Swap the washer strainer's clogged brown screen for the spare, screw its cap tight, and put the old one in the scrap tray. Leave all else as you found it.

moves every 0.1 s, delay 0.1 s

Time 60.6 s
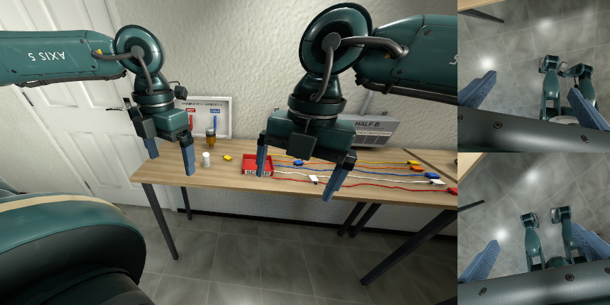C533 R525555303499600500585501448110e587511260 L463557321500600500585500447110e392507298 E531533

hold
B502501502
B506505507
B513510515
B520516522
B526521529
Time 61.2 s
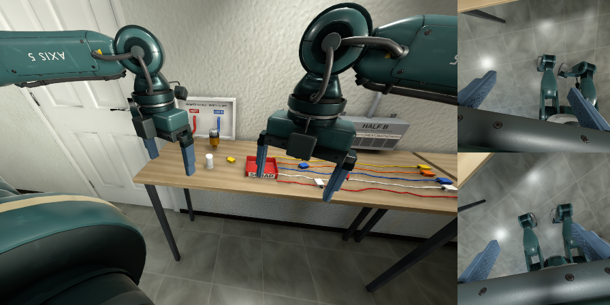C532 R525555303499600500585501448110e587511260 L463556321499600500585500447110e392507298 E531533

B531525535
B535528540
B539532545
B543535549
B545537552
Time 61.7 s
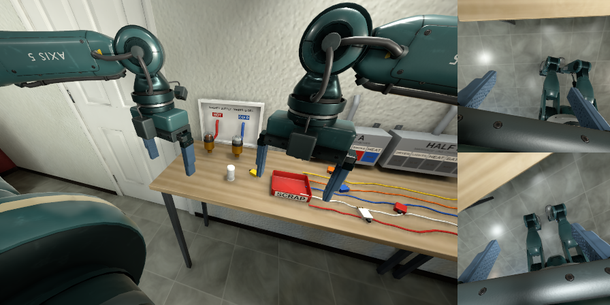C532 R525555303499600500585501448110e587511260 L463557321500600500585500447110e392507298 E531533

B546539554
B547540554
B547539554
B546538553
B544537551
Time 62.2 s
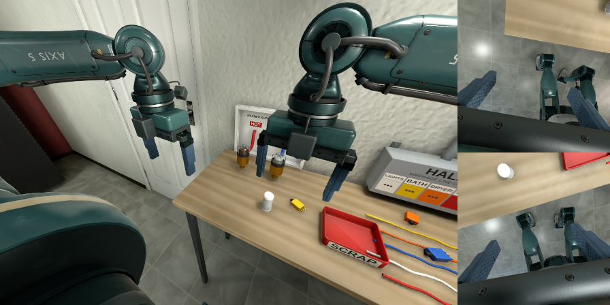C533 R525555303499600500585500448110e588511254 L463557321500600500585500447110e394507296 E531533

B542535549
B538532544
B534528539
B529523534
B524519528
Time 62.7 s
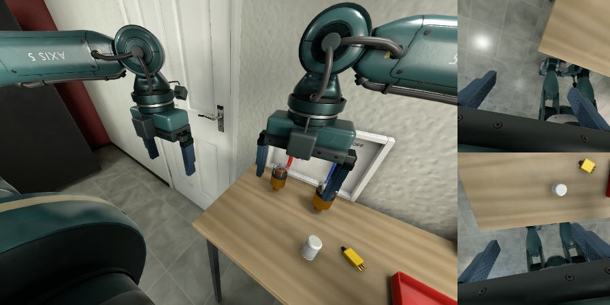C533 R525555303499600500585500448110e587511259 L463557321500600499585500447110e392507298 E531533

B518514520
B512509513
hold
hold
hold
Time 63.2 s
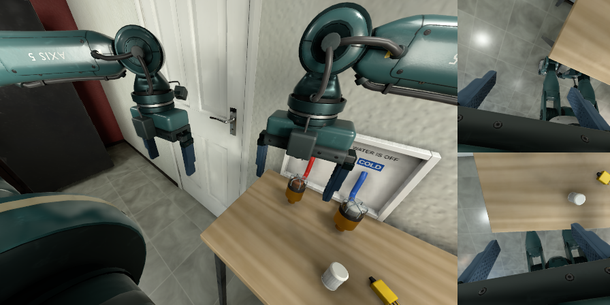C533 R525555303499600500585500448110e587511260 L463557321500600500585500447110e392507298 E531533

hold
hold
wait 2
E495500
E476500
E446499
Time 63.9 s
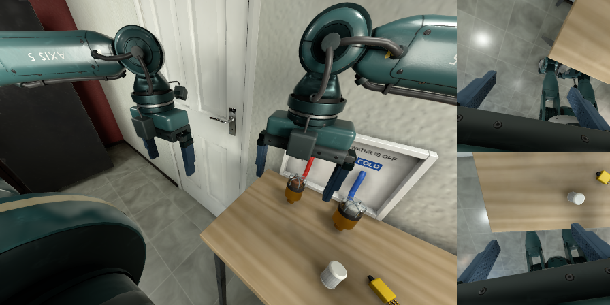C533 R525555303499600500585501448110e587511260 L463557321500600500585500448110e392507298 E531533

E412499
E383498
E365498
E361498
E372498
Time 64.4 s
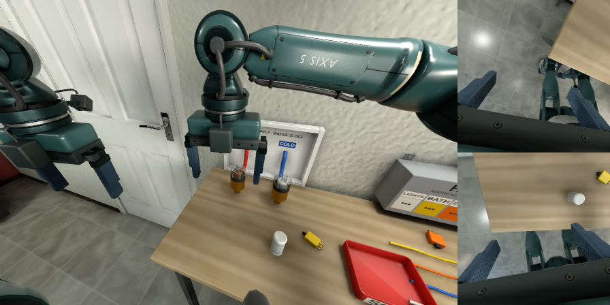C532 R482555307499600499600501499110e557511302 L419557291500600499600500499110e371507234 E500532

E396498
E430499
hold
hold
hold
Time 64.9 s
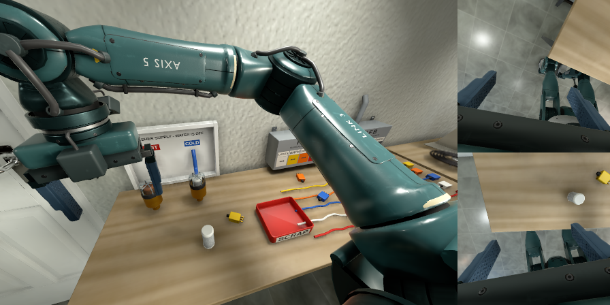C532 R448555293500600499590501543110e518511321 L399557251500600499590500543110e381507179 E474532

hold
hold
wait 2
Le503496499
Le508490498
Le512485497
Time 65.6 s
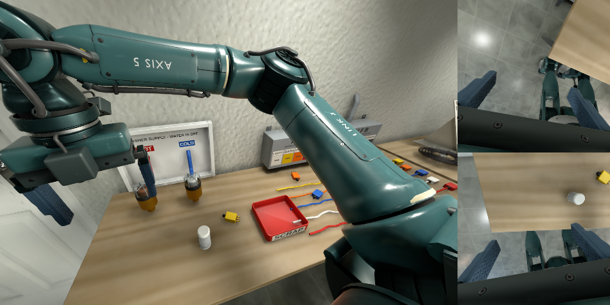C532 R448555292500600499590501544110e517511322 L399557250500600499590500544110e383505177 E473532

R502500501500500500460 L498500499501499499475e509492494
R506502504500501500460 L494502496503497498500e500508489
R511503508500501500460 L488504493506495496500e492528482
R517504511500501500466 L483507492508493493500e490541476
R520505513500502500500 L481509492510491492500e498538472
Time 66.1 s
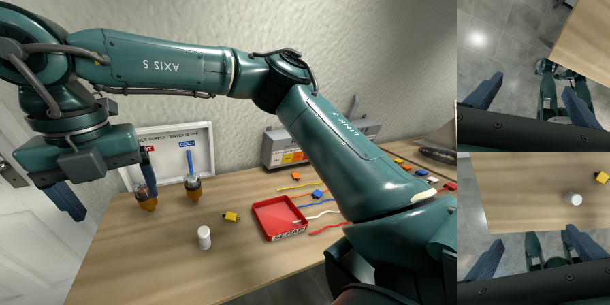C532 R451556295500600499590501543087e522512324 L396558248505600506587493548085e382513169 E473532

R523506516500502500500 L486513504514490491500e503529476
R527506519500502500500 L494518524518489489500e501521486
R524506517500502499500 L500517530516492491500e497515497
R516504511500502499500 L504510523508497496500
R510502506 L507505517503500499500
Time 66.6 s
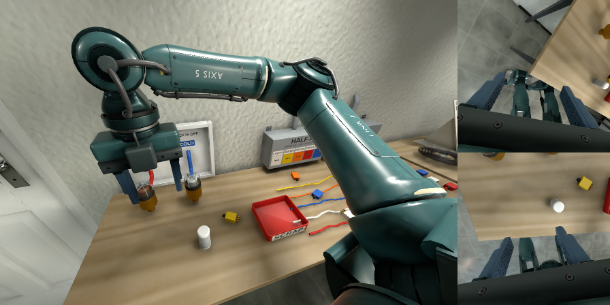C532 R463559303499600499592501540066e534515328 L391565255518593531576466556085e382524163 E473532

R508502505 L507504516501501500500
R508502506500501500500 L508504516
R508502506 L508504515501501500500
R508502506 L506504513e479555529
R509502506500501500500 L507504517501501500500e478577548
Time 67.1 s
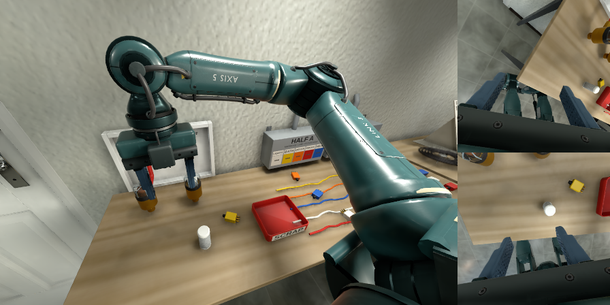C532 R468560306500600499592501538066e540517330 L396568264520592534576464554085e371541176 E473532

R513504510500502500500 L511506527500502501500
R518505513 L518505535499504503500
R522505515500502500500 L522505540499505503500e496521566
R525506516 L524507545497506503500e499501563
R528507519501502499500 L527508552496508504500e501487563
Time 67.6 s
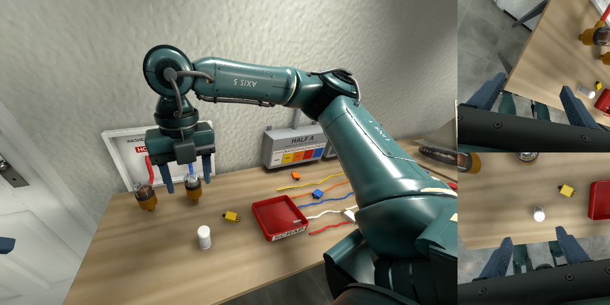C532 R477562312499600499593501535066e552520331 L404571281519593532580467550085e367562211 E473532

R531508521501503499500 L528507556495509506500e507481567
R531507521500503500500 L528506555494510506500e513478565
R530507520500503500500 L527506555493510506500e520476564
R527506518500503500500 L526506555492511507500e528475563
R520505514 L526506555492511507500e534471560
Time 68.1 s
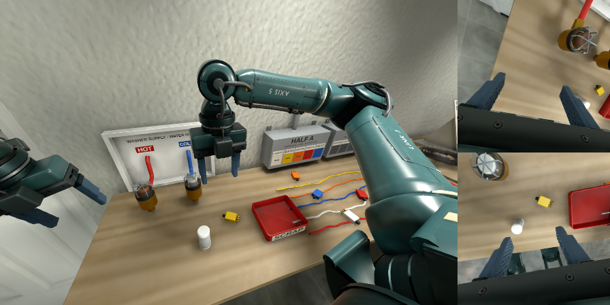C532 R492566322500600500595500531066e566525329 L418574307513597519590481539085e372552240 E473532

R513503509500501500500 L525505553492511506500e541474555
L521504546492509505500e543484547
R501500501 L517504537494508505500e539483536
L511504525496506503500e528486522
L506501516498504501500e518490513
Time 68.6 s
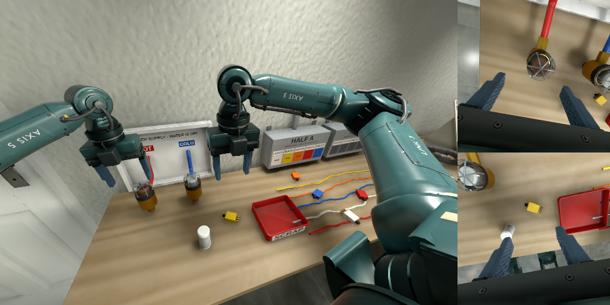C532 R498567326500600500596500529066e573527327 L431577334500600501597500522085e397538269 E473532

L502501507
hold
L500501500
hold
hold
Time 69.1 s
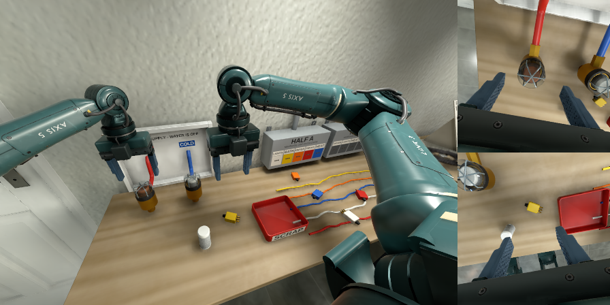C532 R498568327500600500596500529066e573527328 L432577337500600500598500520085e399538271 E473532

L500501500
L500505499500503500500
L499510498500507500485
L499518498500511500500
L498525498500514500500
L499526499500513500500
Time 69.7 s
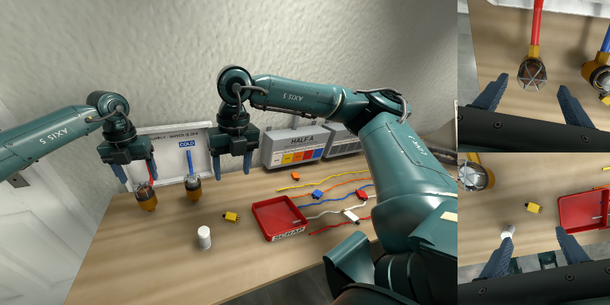C532 R498568327500600500596500529066e573527328 L432583336500600500600500508070e397542270 E473532

L500525499500511500500
L500520500500508500500
L500515500500506500500
L500508500
L500503500500501500500
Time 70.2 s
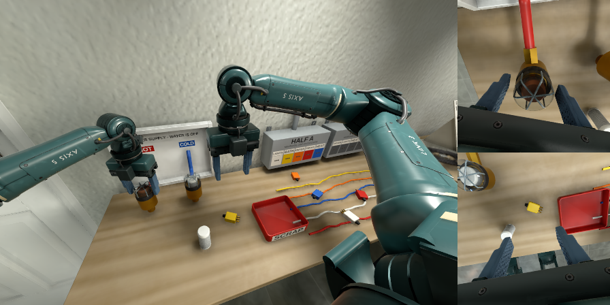C532 R498568327500600500596500529066e573527328 L432594336500600500600500491070e396546269 E473532

hold
L500500500500500500460
L500499500500500500460
L500499500500500500460
L500500500500500500460
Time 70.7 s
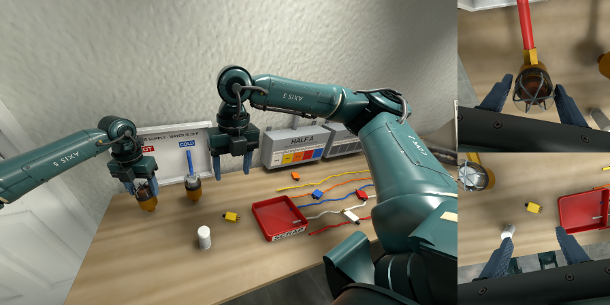C532 R498568327500600500596500529066e573527328 L432594336500600500600500491059e396546269 E473532

L500500500500500500490
L500500500500500500490
L500500500500498500490
L500500500500490500500
L500500500500480500500
L500500500500469500500
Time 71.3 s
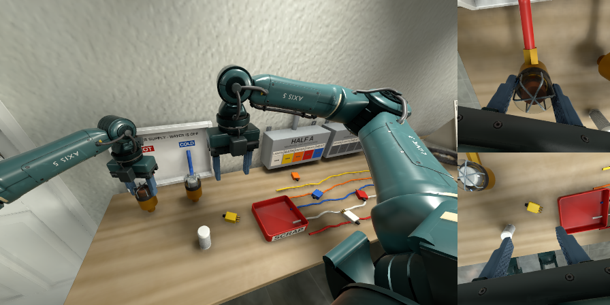C532 R498568327500600500596500529066e573527328 L432594336500600500600500496053e396546269 E473532

L500500500500460500500
L500500500499452500500
L500500500499446500500
L500500500499444500500
L500500500499444499500
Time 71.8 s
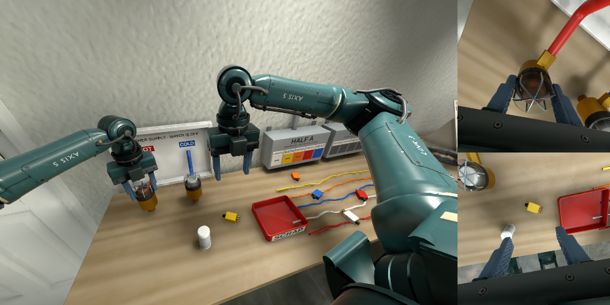C532 R498568327500600500596500529066e573527328 L432594336500600500567500574053e396547269 E473532

L500500500499444499500
L500500500499443499500
L500500500499443499500
L500500500499444499500
L500500500499444499500
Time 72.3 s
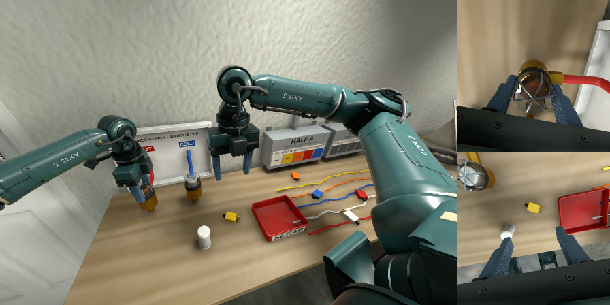C532 R498568327500600500596500529066e573527328 L432594336499600501469499595053e396547269 E473532

L500500500499444498500
L500500500499444498500
L500500500499444498500
L500500500499444498500
L500500500499443498500
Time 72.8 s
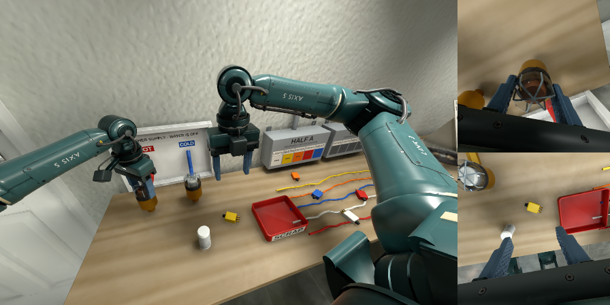C532 R498568327500600500596500529066e573527328 L432594336499600500405499532053e396548269 E473532

L500500500500443498500e500506500
L500500500500444498500
L500500500500444498500
L500500500500444498500
L500500500500444498500
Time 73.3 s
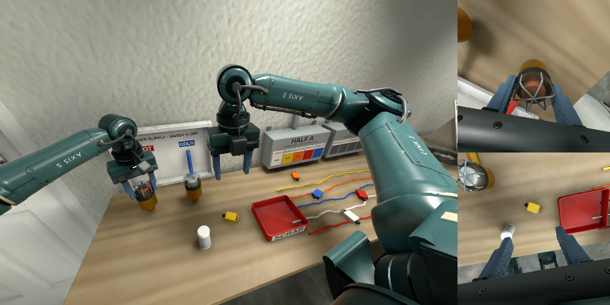C532 R498567327500600500596500529066e573527328 L432593336498600500433499426053e397550270 E473532

L500500500500444498500
L500500500501444499500
L500500500501446499500
L500500500501455499500
L500500500501469499510
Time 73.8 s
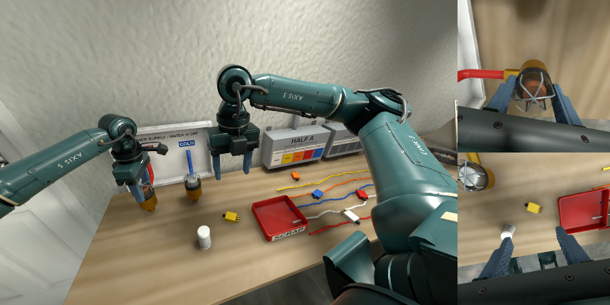C532 R498567327500600500596500529066e573527327 L432593336499600499519499402053e397551270 E473532

L500500500501488499500
L500500500501508499500
L500500500501530500500
L500500500501547500500
L500500500500555500500
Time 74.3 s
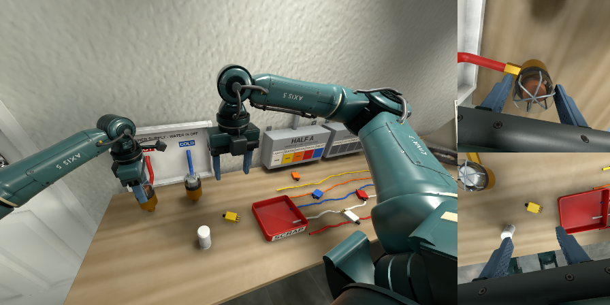C532 R498567327500600500596500529066e573527328 L432593336500600500526500403063e397551270 E473532

L500500500500556500500
L501500501501556500500
L500500501501556500500
L500500500501556500500
L500500500501556500500
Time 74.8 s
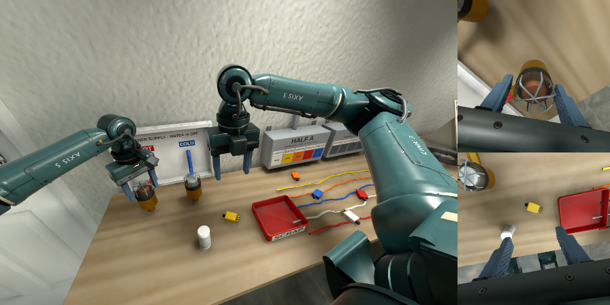C532 R498567327500600500596500529066e573527328 L432593336500600500430500428063e397549270 E473532

L500499500501557500500
L500499500501556501500
L500500500501556501500
L500501500500556500500
L500500500500556500500
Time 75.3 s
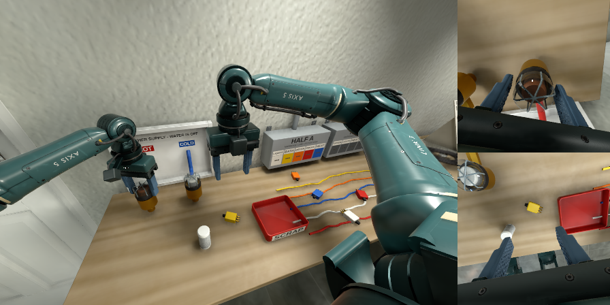C532 R498567327500600500596500529066e573527328 L432593336500600500406500535063e397548270 E473532

L500500500501556500500
L500500500501556500500
L499500500500556500500
L500500500500556500500
L500500500501556500500
